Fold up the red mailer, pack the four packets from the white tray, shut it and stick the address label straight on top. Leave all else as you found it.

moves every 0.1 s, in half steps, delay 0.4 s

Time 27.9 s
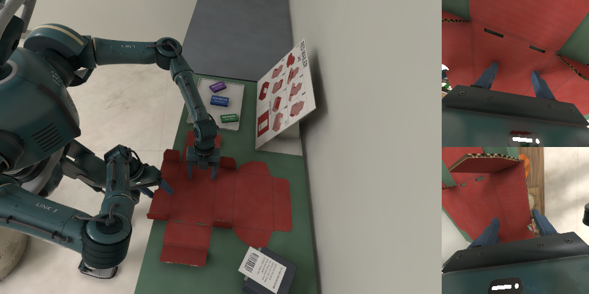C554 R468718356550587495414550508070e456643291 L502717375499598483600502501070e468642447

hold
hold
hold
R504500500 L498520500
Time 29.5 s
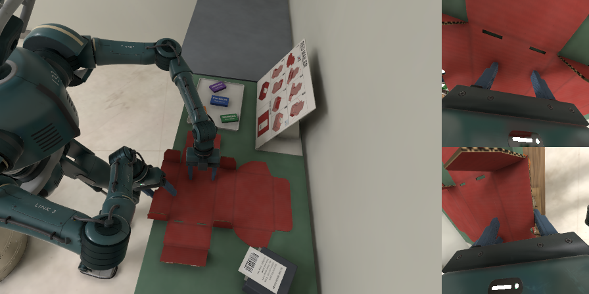C554 R471718356549587495413549507071e456643291 L502719375500598483600500501070e468642447

R544476501518498530500
R546486500520498530500
R546496498520498530500
R542508497517500526500
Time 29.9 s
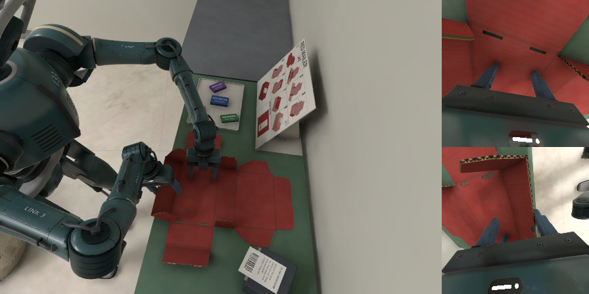C554 R474712355534594499406534508071e455636286 L503719375500598483600500501070e468641447

R536522498515500522500
R520544500512500513500
R510560499509500505500
R506556499504500501500
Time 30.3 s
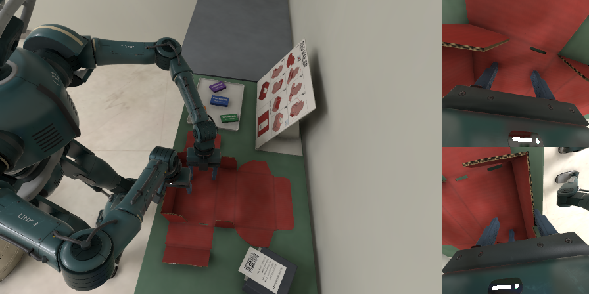C554 R482709356512599512401511509071e453636281 L503719375500598482600500501070e468641447

R504542498
R504524500500500502500
R502524500
hold
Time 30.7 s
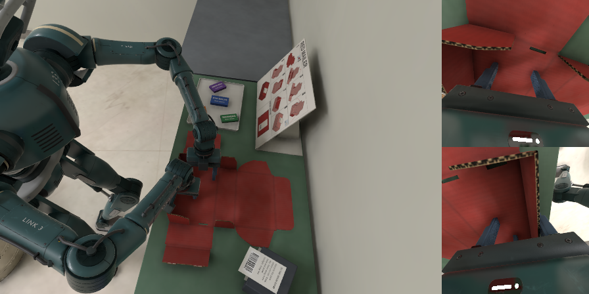C554 R486717355500598521400498509071e452643281 L503719375500598482600500501070e468641447

hold
L515490504505504509500
L537464509510506513511
R502524498501500506500 L566458516513508510500
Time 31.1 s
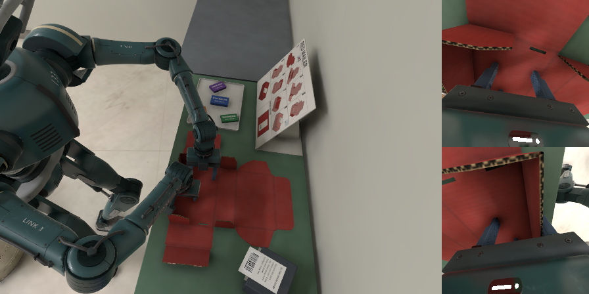C554 R486719355502598521400500509070e452645281 L503719375501598482600500501070e468642447

R500522498 L581474522517510508514
L586488524519510506500
L580492526517508504500
L555496538510506503500
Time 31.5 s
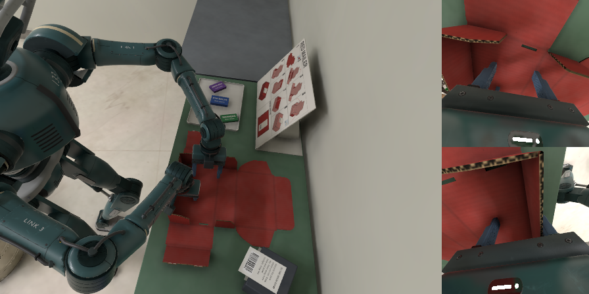C554 R487719355502598521400500509070e452645281 L508714376495599487600505498080e469641444

L526500549e503494506
Re503506508 L511504539502500500500
L506502515502500500500
hold
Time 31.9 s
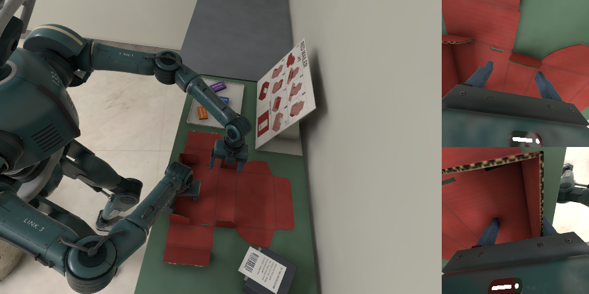C554 R487719356503598521400501509070e452645281 L522711381490599498599510493089e471641428

hold
hold
hold
L504504500
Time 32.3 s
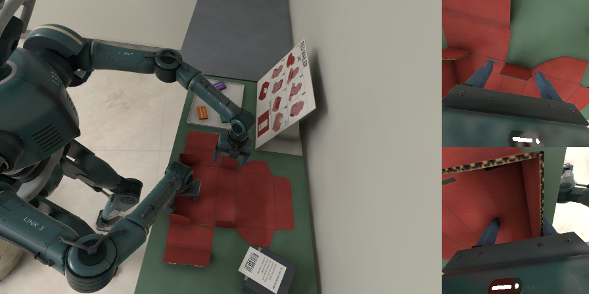C554 R487719356503598521400501509070e452644281 L525710388489599501599511492089e471640429

L506506501
hold
L504504500
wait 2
R500522498501500506493 L498504500500500500490
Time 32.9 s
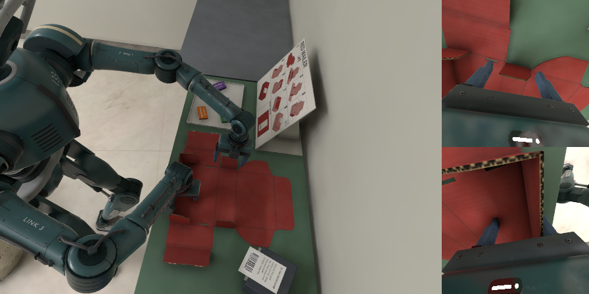C554 R487719356503598521400501509070e452644281 L525710388490599501599511492089e471640428

L492502499
L484488502
L480476502
L474472503
L468476502
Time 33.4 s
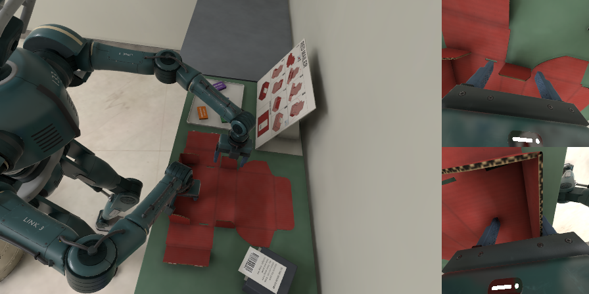C554 R487719355503598521400501509066e452644281 L525711388489599501599511492083e471640429

L460482501
L456488501
L452496504
L450502504
